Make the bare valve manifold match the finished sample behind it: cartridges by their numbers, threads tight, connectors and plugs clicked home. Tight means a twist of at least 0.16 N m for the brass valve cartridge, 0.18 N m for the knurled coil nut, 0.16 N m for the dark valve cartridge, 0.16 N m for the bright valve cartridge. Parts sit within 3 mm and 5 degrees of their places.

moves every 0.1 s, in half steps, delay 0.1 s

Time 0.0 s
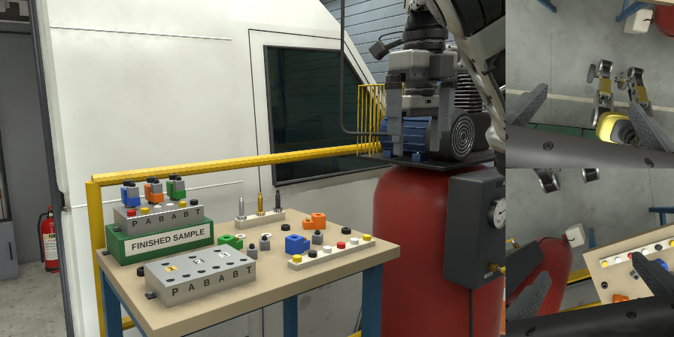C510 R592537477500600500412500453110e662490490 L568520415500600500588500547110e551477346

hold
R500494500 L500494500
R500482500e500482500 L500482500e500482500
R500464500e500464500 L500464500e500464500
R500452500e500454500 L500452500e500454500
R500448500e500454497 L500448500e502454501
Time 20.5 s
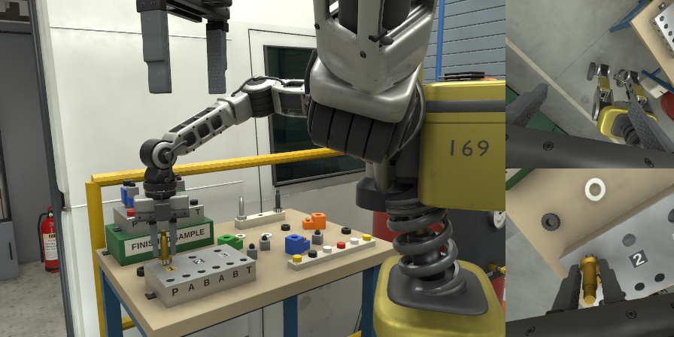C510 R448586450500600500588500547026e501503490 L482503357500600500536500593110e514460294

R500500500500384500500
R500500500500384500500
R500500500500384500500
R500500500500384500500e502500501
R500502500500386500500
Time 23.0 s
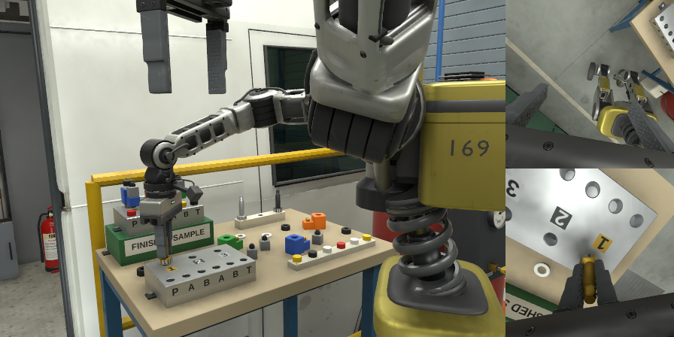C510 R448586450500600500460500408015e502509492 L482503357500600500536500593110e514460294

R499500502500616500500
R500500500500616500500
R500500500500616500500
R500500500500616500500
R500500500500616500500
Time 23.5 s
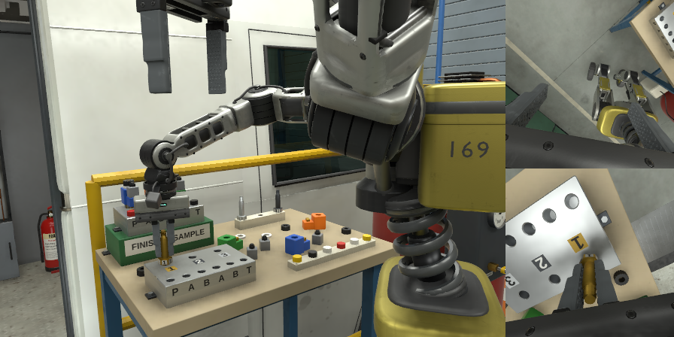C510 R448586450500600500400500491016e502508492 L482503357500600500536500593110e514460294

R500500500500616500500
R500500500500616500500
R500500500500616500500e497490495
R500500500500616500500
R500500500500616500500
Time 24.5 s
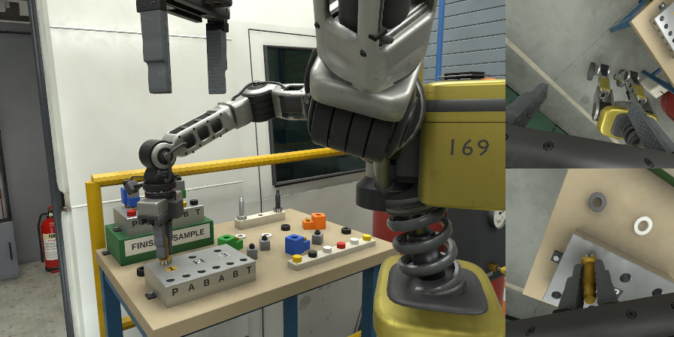C510 R448586450501600500548500588016e501505490 L482503357500600500536500593110e514460294

R500500500500616500500
R500500500500616500500
R500500500500616500500
R500500500500616500500
R500500500500608500500
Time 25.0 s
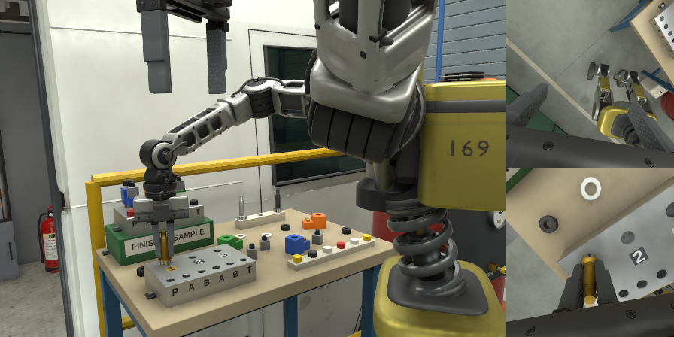C510 R448586450500600499600500500016e501503490 L482503357500600500536500593110e514460294

R500500500500568500500
R500500500500526500500
hold
hold
R500500500500498500510
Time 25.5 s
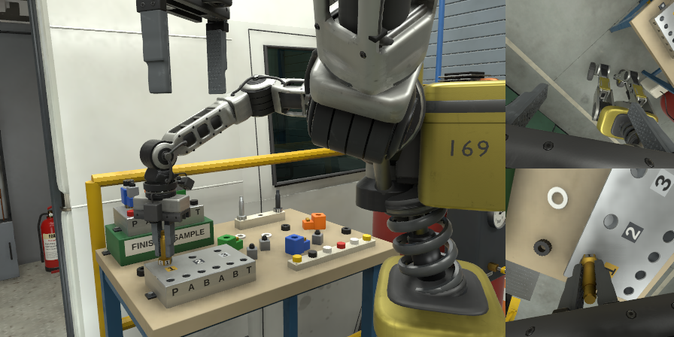C510 R448586450500600499595500470016e501502489 L482503357500600500536500593110e514460294

R500500500500490500500
R500500500500452500500e500500500
R500500500500410500500
R500500500500388500500
R500500500500384500500
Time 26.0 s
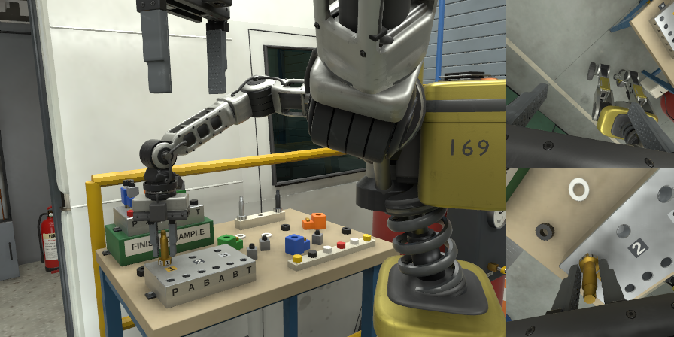C510 R448586450500600499597500525026e501503490 L482503357500600500536500593110e514460294

R500502500500384500500
R499500502499384502500
R499500502500384500500
R500500500500384500500e502502501
R501500498500384500500
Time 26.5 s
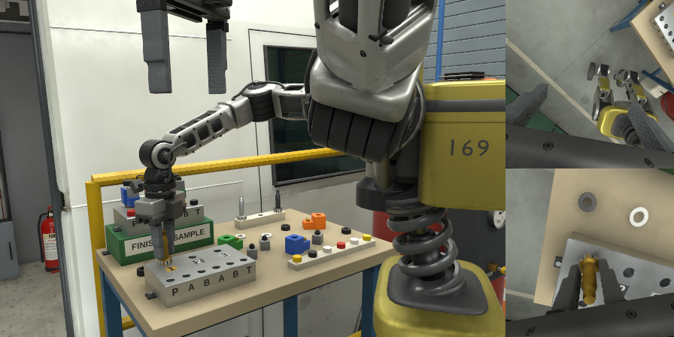C510 R448586450501600500524500597026e501506490 L482502357500600500536500593110e514460294

R500500500500384500500
R502502501500384500500
R500500500500384500500
R500500500500384500500
R500500500500384500500
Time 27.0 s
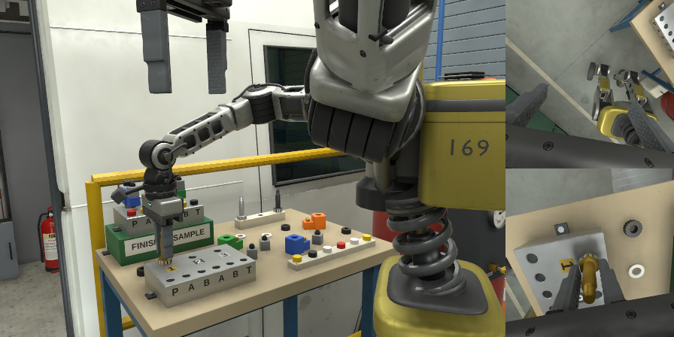C510 R448586450501600501426500567026e502507491 L482503357500600500536500593110e514460294

R500500500500384500500
R500500500500384500500
R500500500500384500500e499498502
R500500500500384500500
R500500500500384500500
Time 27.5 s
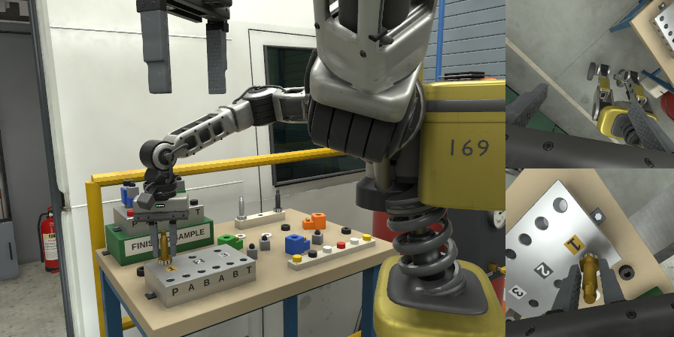C510 R448586450500600501406500467026e502508492 L482503357500600500536500593110e514460294

R500500500498384499500
R500500500500384500500
R500500500500384500500
R500500500500384500500
R500500500500392500475
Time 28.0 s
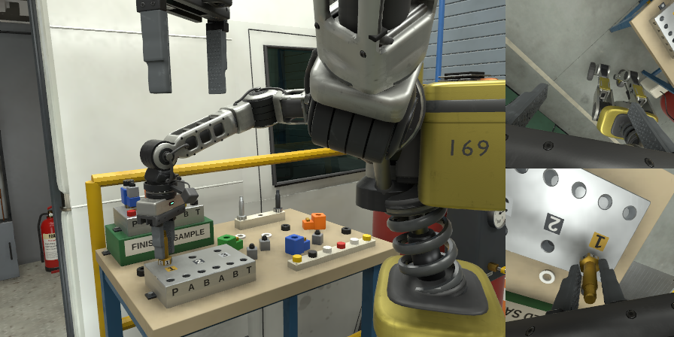C510 R448586450500600500485500401026e502510492 L482503357500600500536500593110e514460294

R500500500500432500500
R500500500500484500500
R499500502500544500500e497490498
R500500500500592500500
R500500500500614500500
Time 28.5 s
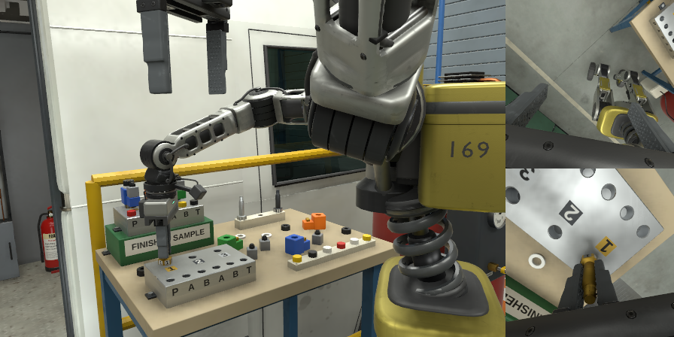C510 R448586450499600500481500402016e502509492 L482503357500600500536500593110e514461294

R500500500500616500500
R500500500500616500500
R500500500500616500500
R500500500500616500500
R500500500500616500500
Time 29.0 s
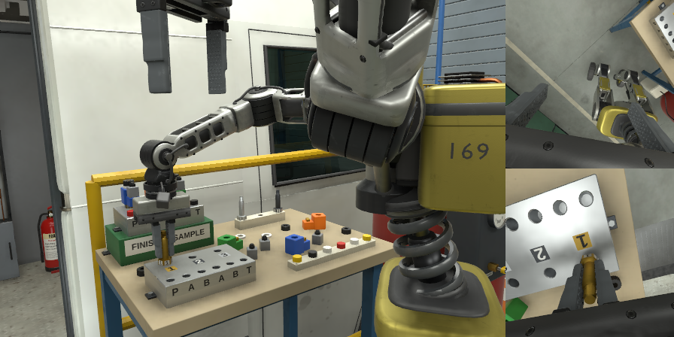C510 R448586450500600500405500470016e502509492 L482503357500600500536500593110e514461294

R500500500500616500500
R500500500500616500500
R500500500500616500500e498488496
R500500500500616500500
R500500500500616500500
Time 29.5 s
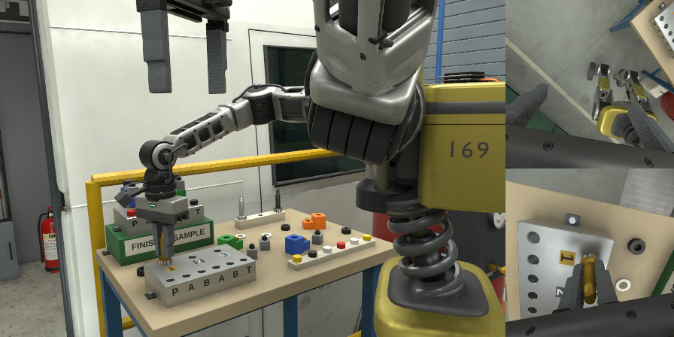C510 R448586450500600501428500570016e501507491 L482502357500600500536500593110e514460294

R500500500500616500500
R500500500500616500500
R500500500500616500500
R500500500500616500500
R500500500500616500500
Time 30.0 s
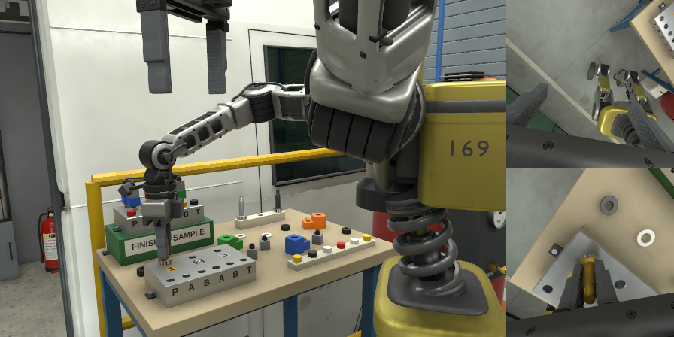C510 R448587450501600500527500596016e501506490 L482503357500600500536500593110e514460294

R500500500500618500500e500486497
R500500500500618500500
R500500500500616500500
R500500500500616500500
R500500500500616500500
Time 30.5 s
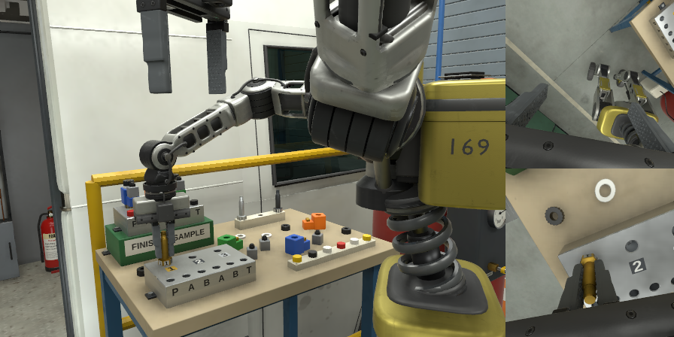C510 R448587450500600500598500521016e501503490 L482503357500600500536500593110e514460294

R500500500500608500500
R500500500500568500500
hold
R500500500500504500500
hold
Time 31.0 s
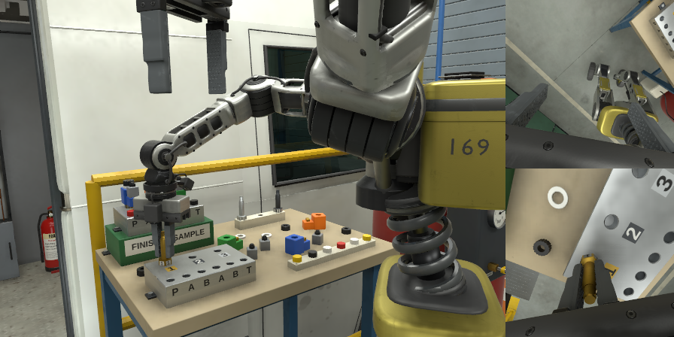C510 R448587450500600499595500470016e501502489 L482503357500600500536500593110e514460294

hold
R500500500500500500522
R500500500500492500500
R500502500500452500500
R500502500500412500500
R500502500500394500500
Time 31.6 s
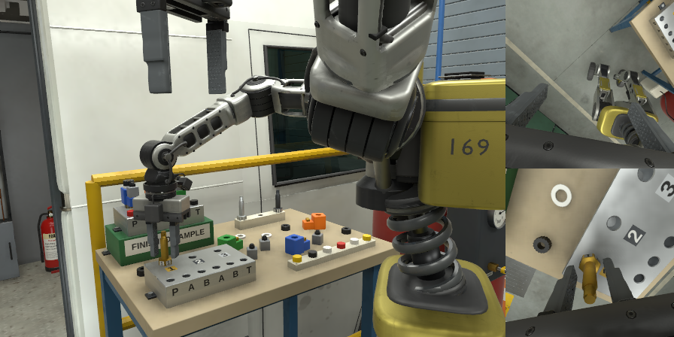C510 R448587450500600499600500493038e501504490 L482503357500600500536500593110e514460294

R499504502500390500500
R499504502500388500500e500506500
R500504500500388500500
R501502498499388502500
R502502501499388502500
